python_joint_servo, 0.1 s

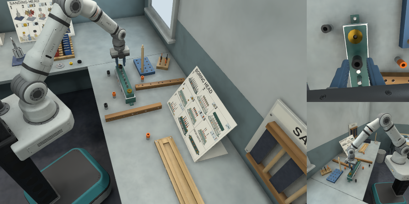R joints -6 40 99 0 41 122, 614 57 127, 0 0 -100, 90 -44 0, 32. Torso joints 552. Base. Camera -95 -858 1019, 51 45 -73, 69 -72 4
arm.servo_j([-0.102, 0.695, 1.734, 0.002, 0.710, 2.130])
arm.gripper.move(0.032)
torso.move(0.552)
base.move(0.000, 0.000, 0.000)

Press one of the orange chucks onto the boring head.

arm.servo_j([-0.042, 0.688, 1.692, 0.063, 0.751, 1.907])
